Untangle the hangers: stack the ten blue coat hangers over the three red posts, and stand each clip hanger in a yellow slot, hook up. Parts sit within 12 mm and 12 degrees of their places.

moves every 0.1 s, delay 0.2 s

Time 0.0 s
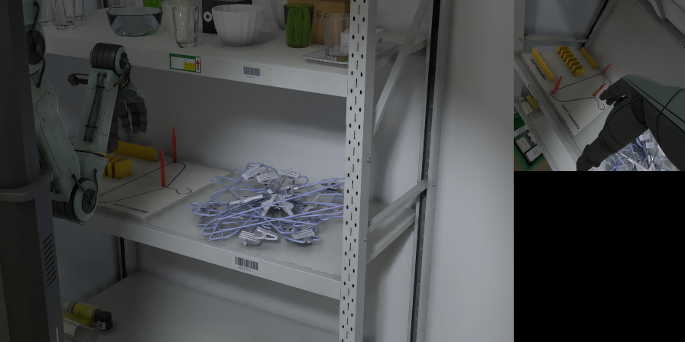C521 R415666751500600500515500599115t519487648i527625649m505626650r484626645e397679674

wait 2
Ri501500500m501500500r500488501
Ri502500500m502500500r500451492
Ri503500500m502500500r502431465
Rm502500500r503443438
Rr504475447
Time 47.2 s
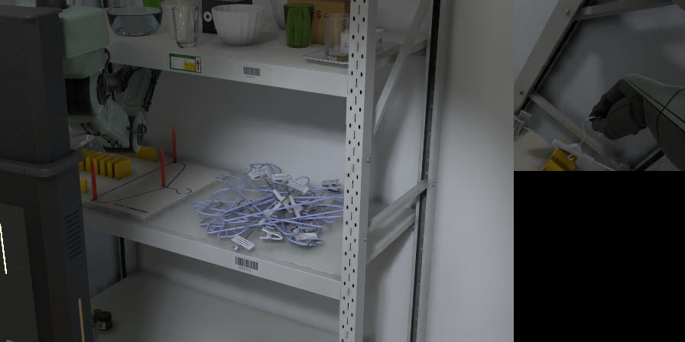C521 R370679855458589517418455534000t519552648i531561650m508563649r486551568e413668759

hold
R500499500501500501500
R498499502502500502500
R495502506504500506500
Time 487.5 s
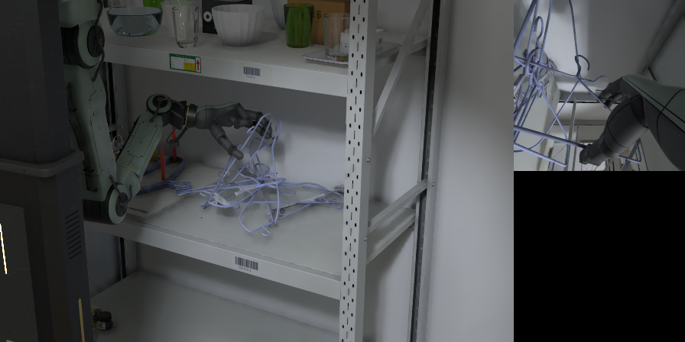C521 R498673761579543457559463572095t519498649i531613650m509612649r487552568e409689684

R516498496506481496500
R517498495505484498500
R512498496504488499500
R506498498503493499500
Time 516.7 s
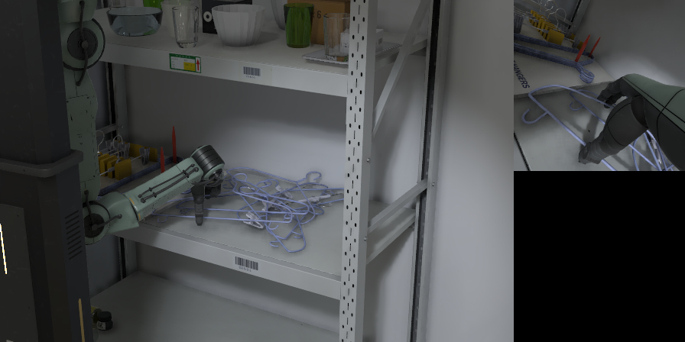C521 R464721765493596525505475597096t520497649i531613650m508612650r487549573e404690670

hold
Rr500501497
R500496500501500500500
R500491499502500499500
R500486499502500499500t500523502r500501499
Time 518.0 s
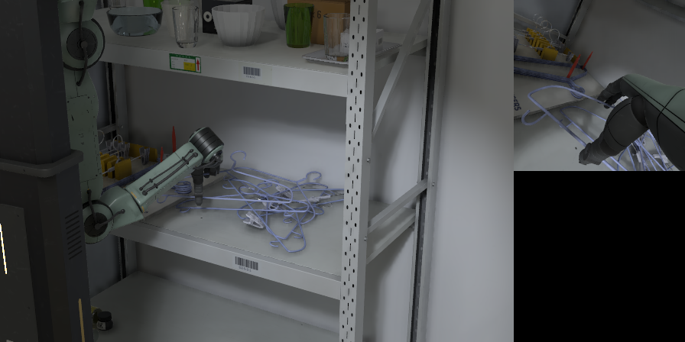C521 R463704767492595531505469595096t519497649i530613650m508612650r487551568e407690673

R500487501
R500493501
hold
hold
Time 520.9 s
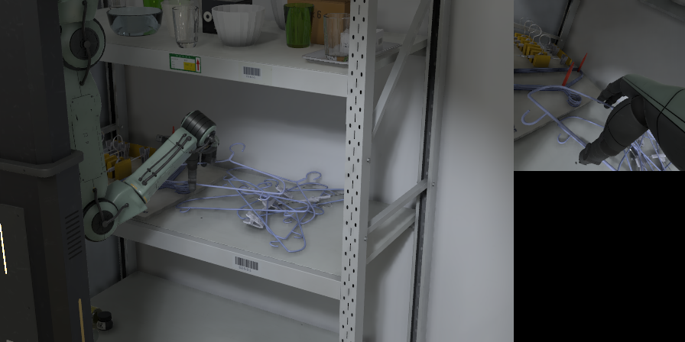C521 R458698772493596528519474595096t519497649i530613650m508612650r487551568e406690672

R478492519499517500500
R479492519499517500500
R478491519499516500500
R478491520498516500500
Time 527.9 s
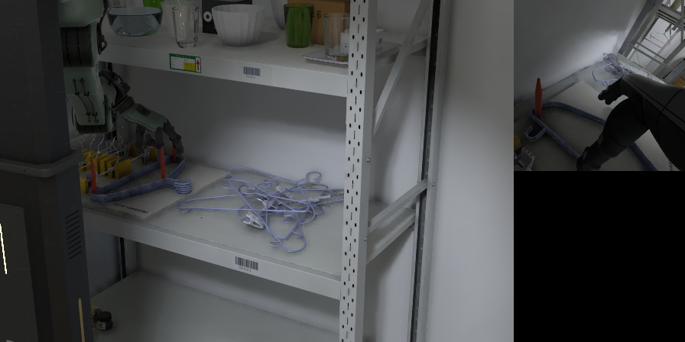C521 R426706841512598517595494468115t519487647i531623650m508625650r487548579e397651751

R500499500
hold
hold
R505499500499497500500t500508501i500497500m500497500
R513498500498494500500t500510501i500495500m500494500
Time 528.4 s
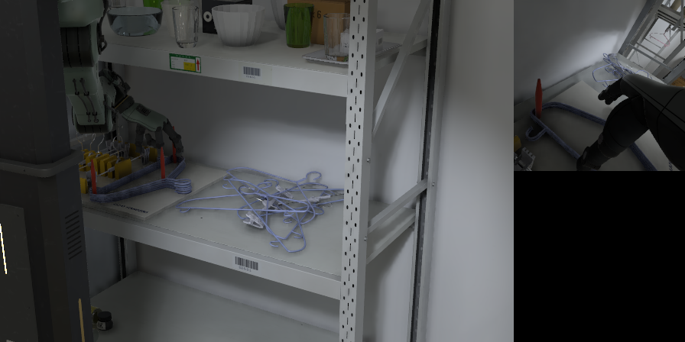C521 R426706841513598517595493468115t519487647i531623650m508625650r487548579e397651751

R528495501497486502500t500508501i500497500m500491500
R541493501496479503500i500502498m500496500
R547492500495476503500i501505498m500496500
R546492499495475502500i501505498
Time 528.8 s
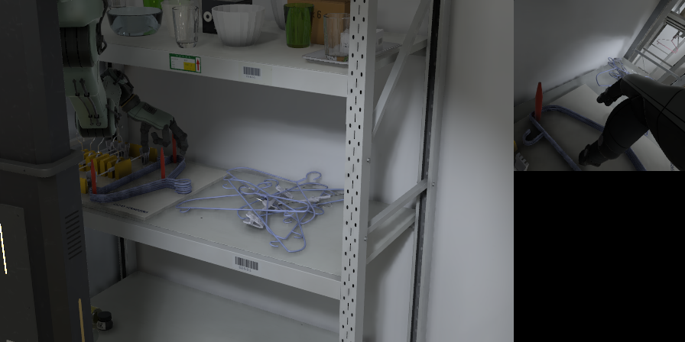C521 R435704841508599515599494484099t519497649i530614652m508617650r487548579e404657746

R540494493496474502500i501505498
R533496484496474502500i500506498
R522499473497475500500t500506501i500507498m500498500
R512503464498476499500t500501500i500509498m500499500
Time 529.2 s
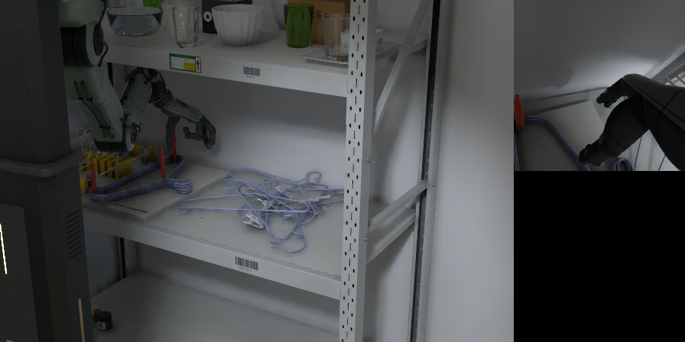C521 R454701838500600508597499523098t519497649i531614652m508615650r487548579e415665738

R506505457498476500500t500499500i500504498
R505506453498474500500i500502498m500501500
R506507451498473500500i500501499
R507508450498473500500i501504498
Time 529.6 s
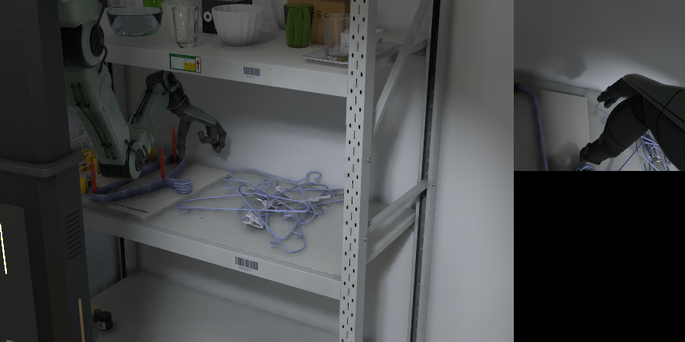C521 R459702822498600504581499558097t519498649i530616652m508614650r487548579e418678718

R507511453498473501500i501505498
R508515457499474502500i501507498m500499500
R510519459501475502500t501510501i500504499m500495500r500500499
R510522460502476503500t501520501i500499500m500490499r500500496
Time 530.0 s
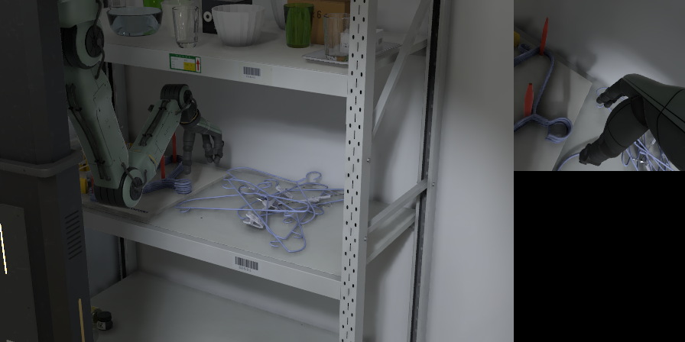C521 R462706800497600501550500587097t519498649i530614652m508615650r487548579e419685699

R508519468501481503500t501525500i500494501m500489499
R505512481500488502500t500490499i501507497m500506500r500500502
R503506492500494501500t499481499i501510497
R501502497i501510496
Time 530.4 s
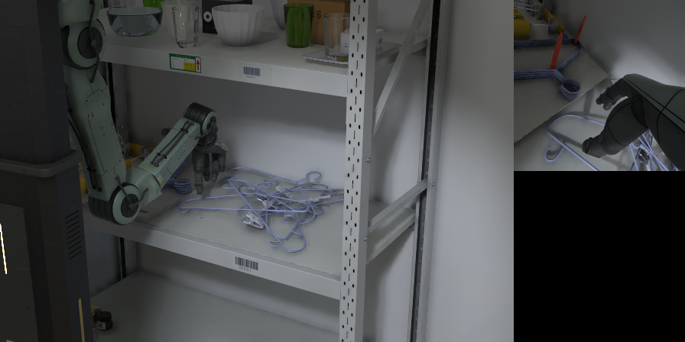C521 R466714785494600503520499598068t520519650i530607654m508604649r487548576e419687689

Ri500506497m500502500
Ri500503498
Ri500498499
R500505501t500506501i500497501m500496500r500500499
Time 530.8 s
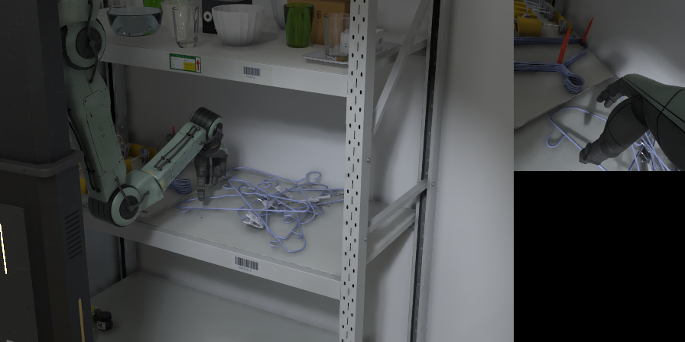C521 R466715784493600502517499599099t519498649i531617650m508615650r487548579e419687689

R499511500t501515501i500494501m500492500r500500497
R498518500t501500500i500499500m499500500r500500501
R498524500500500500500t500493499m500504500
R498522500r500500502
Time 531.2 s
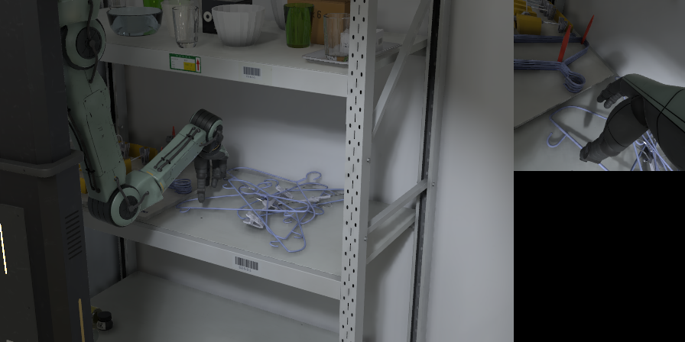C521 R466718784493600502517499599085t520507650i531613651m508609650r487548578e418688688

R499514500
R500507500
hold
hold
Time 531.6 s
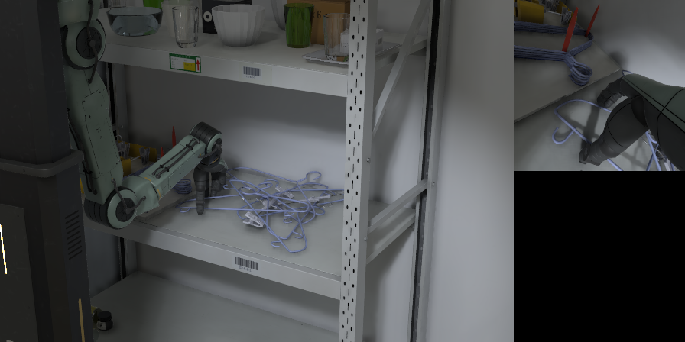C521 R465726784493600502517499599097t519498649i531614650m508614650r487548580e417688686

R500501500499500501500t500501500i500499500m500498500
Rt500504500i500496500m500495500
Ri500496500
Rt500504500i500496500m500494501
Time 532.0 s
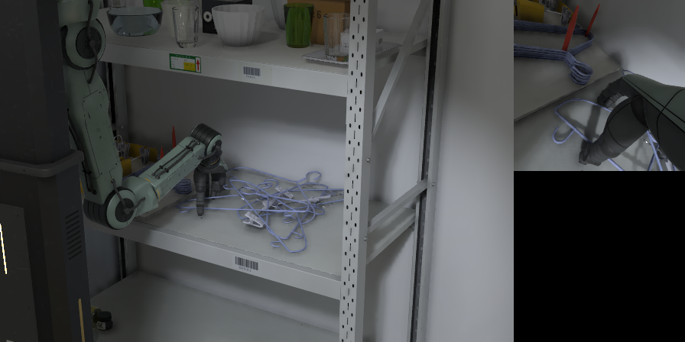C521 R465726784493600502517499599096t519498649i531614650m508614649r487548580e417688686

Rt500504500i500496500m500495501
Ri500496500m500495501
Rt500503500i500496500m500495500
R499502499t500503500i500496500m500495500
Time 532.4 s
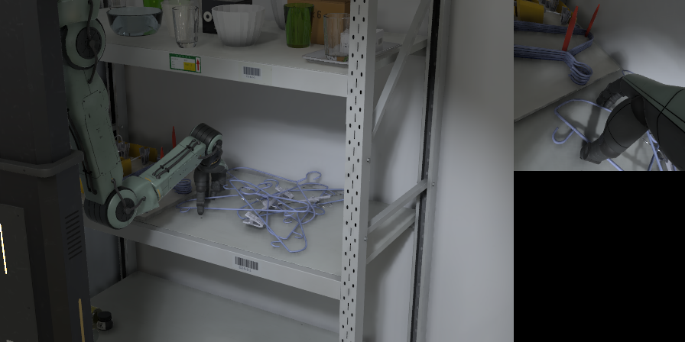C521 R465726784493600502517499599085t520504649i531607650m509609650r487548580e417688686

Rt500499500i500496500m500495500
Rt500504500i500499500m500498500r500500499
Rt501515500i500495500m499494499r500500497
Rt501525499i499491500m499490499r500500496
Rt501524499i499488500m499488499r500500496
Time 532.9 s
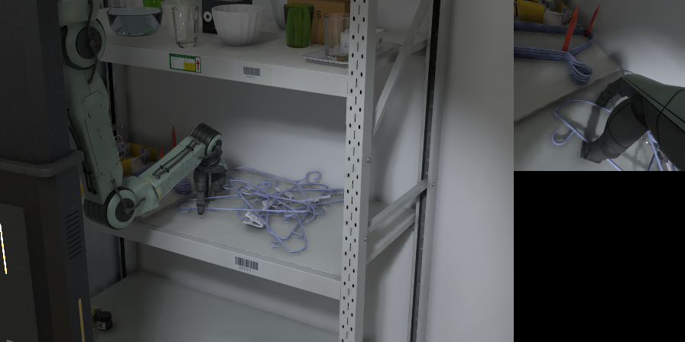C521 R465726784493600502517499599081t519505649i531605650m509606650r487548579e417688686

Rt501525498i499486499m500486498r500500497
Rr500500497
Rm500486499r500500497
Rr500501497
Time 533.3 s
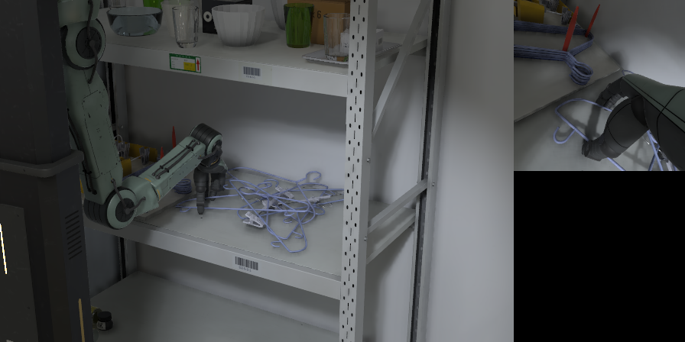C521 R465726784492600502517499599078t520508649i531604650m508606649r487549574e417688686

Rr500501497
hold
Rr500501497
hold
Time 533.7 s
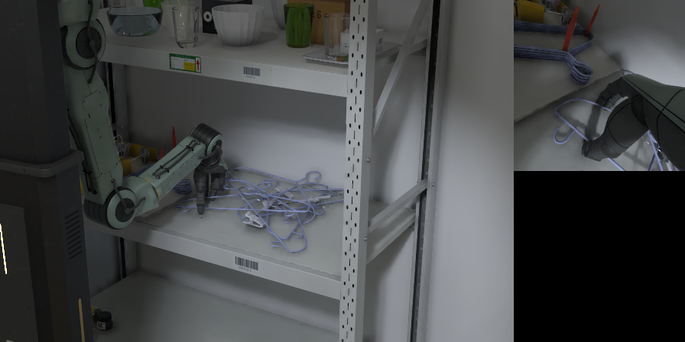C521 R465726784492600502517499599078t520508649i531604650m509605649r487549571e417688686

hold
R500497500501497498500r500502499
R500491500503494496500
R500485501506492496500
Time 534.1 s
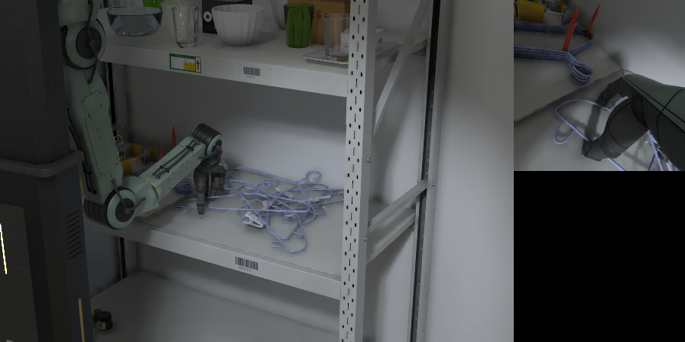C521 R465726784493600502516499599077t520508649i531604650m508605650r487550568e417688686

R497482502508491497500
R490486504507494501500
R483491505506497506500
R480494506506498508500
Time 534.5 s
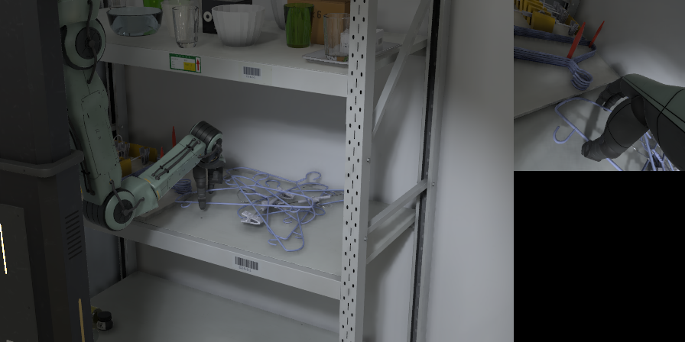C521 R464719785497599512504489599078t520507649i531604650m508605650r487552567e416688684

R480494505505499508500
R479493502503500507500
R479491499502501506500
R480490496501503504500
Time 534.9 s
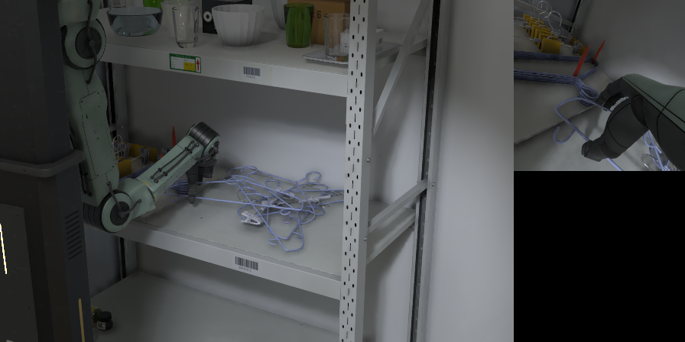C521 R455716787486597519504481598077t520507649i531604650m508605650r487552567e414689682

R481491494500503503500
R485492495500503502500
R489495496499502502500t500524497i499486499m500484497
R495497498i499485499m500483497
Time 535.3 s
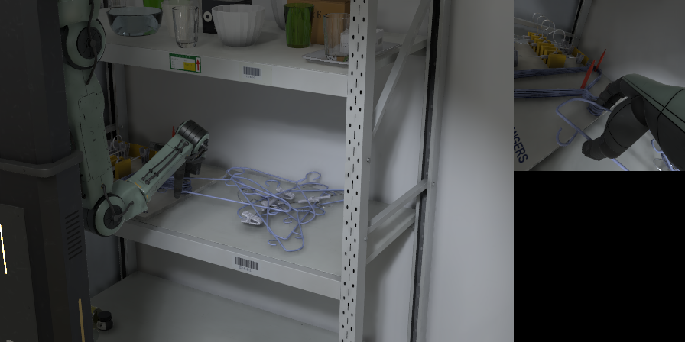C521 R446712786481596521509481598067t520515648i530600649m508603650r487552567e410690678

R499499500
hold
hold
R496499500504502500500
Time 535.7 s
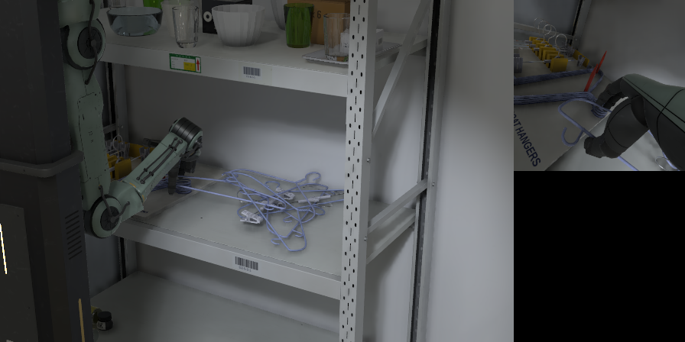C521 R444711785480596520510481598065t520516648i531598650m509602650r487552567e409690677

R491498501508505500500
R486498502509508500500
R482498502508512500500
R483499500501514499500
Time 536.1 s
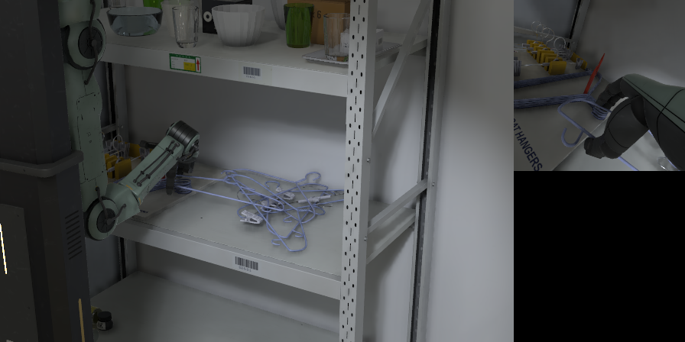C521 R441711786481594528515474595065t519515648i531598650m509602650r487552567e405690671

R485499498494514499500
R482499499495512500500t503521499i499488500m499484497
R477498500498511500500
R474497500499511501500
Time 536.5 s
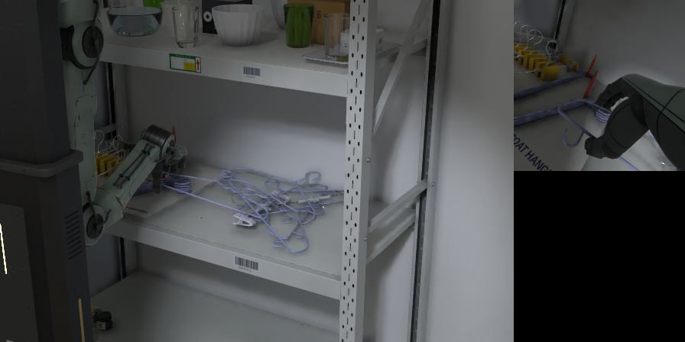C521 R434710786488594531534475591065t517516647i531598650m509602650r487552567e402689664

R473497500500510501500
R479499500500508501500t505521498i498488498
R486499500500506501500
R493499500
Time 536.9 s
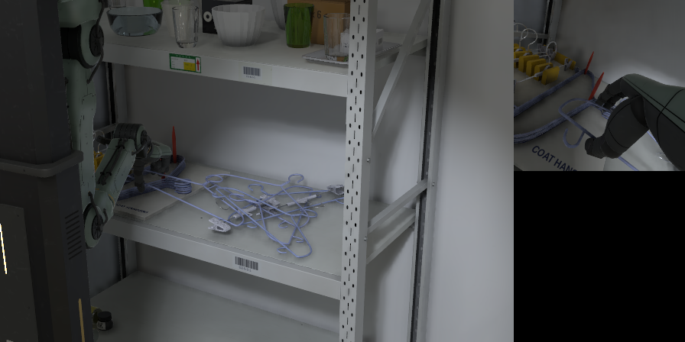C521 R423709786491594532547476585066t518515648i531598650m509602650r487552567e403689660

hold
hold
R497500504
R493500508
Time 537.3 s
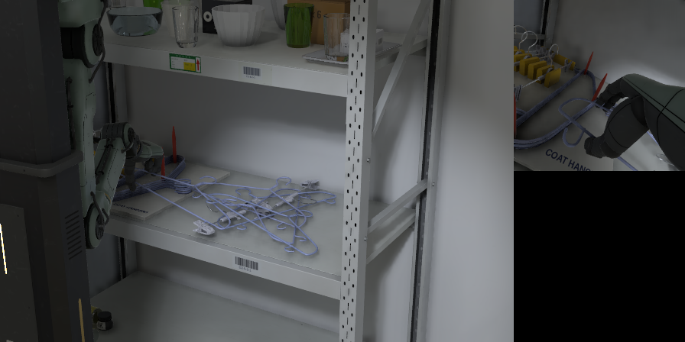C521 R420709786492594532550476583065t519516648i530598650m509602650r487552567e403689659

R490500513499499501500
R488499516498498501500
R489499514
R492499510499499501500
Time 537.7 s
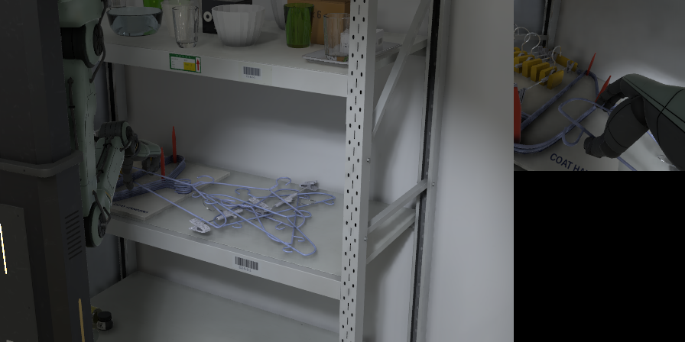C521 R417709790490595531549478584065t521516648i530598650m508601650r487552567e405690665

R496499505
hold
hold
hold
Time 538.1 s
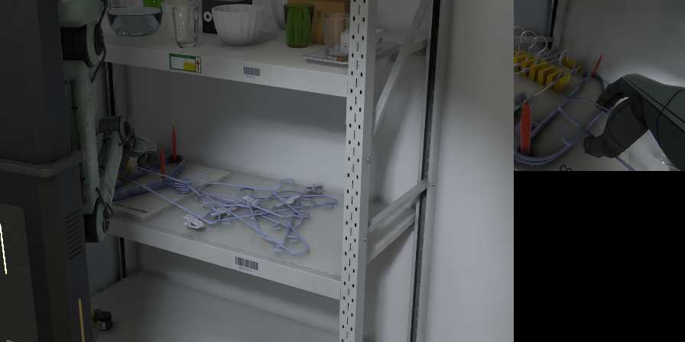C521 R414709794489595529549479585065t521516648i530598650m508601650r487552567e405690668

R500497501502500497500
R500493501505500494500t500520498i500487499
R499488501509500491500
R500484502512500488500
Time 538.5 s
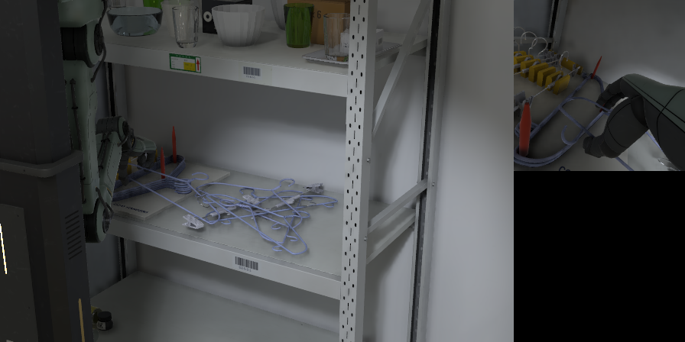C521 R414707795493594533548474584065t521515648i530598650m508601650r487552567e405690667

R501480503514501485500
R502479503515501484500t498520498
R501484502512500488500t498519498i499486499m500486497
R500491501507499492500t500516497i499488499m500489499
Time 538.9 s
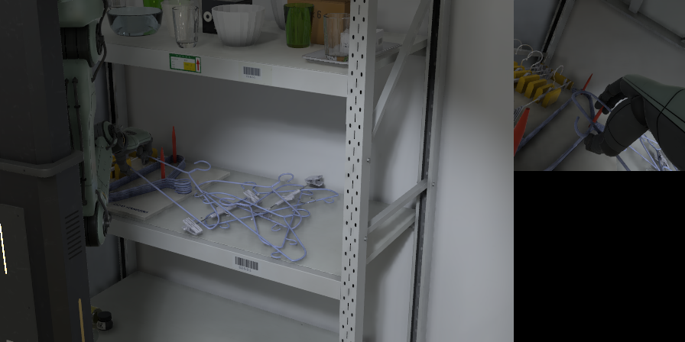C521 R416698796513585551541449576041t521529647i530589649m508590648r487552567e406689660

R500496500t501513497i500489498m500491499
R501499500501500499500t501511498i500487498m500491499
Rm499491498
Ri499488498
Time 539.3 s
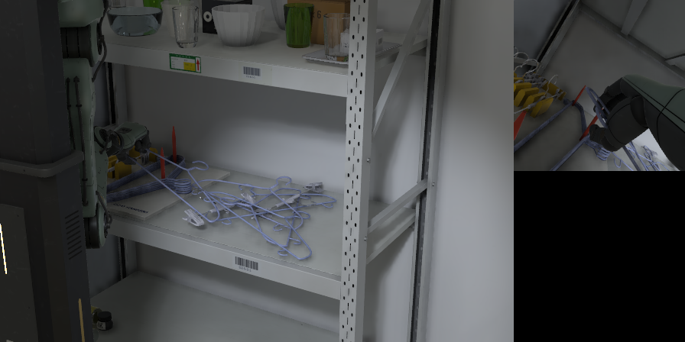C521 R416696797518581556536441572024t521540645i530584649m508582648r487552567e406689658

hold
hold
hold
R504504499501499498500
R508510499501499496500
